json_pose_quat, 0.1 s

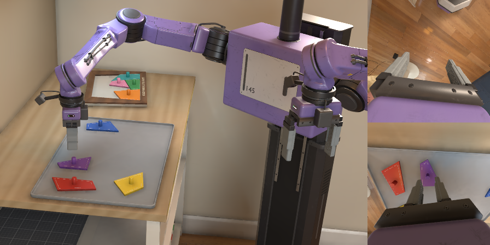R 575 -354 878, 0 0 -100, -62 -78 0, 32. L 465 348 1092, 0 0 -100, -87 50 0, 94. Camera 1514 922 1685, -67 -61 -42, -69 73 5
{"right": {"position": [0.575, -0.354, 0.878], "rotation": [0.000, 0.944, -0.329, 0.001], "gripper": 0.032}, "left": {"position": [0.465, 0.348, 1.092], "rotation": [0.001, -0.501, 0.865, -0.001], "gripper": 0.094}}

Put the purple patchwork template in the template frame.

{"right": {"position": [0.575, -0.353, 0.873], "rotation": [0.000, 0.945, -0.328, 0.001]}}
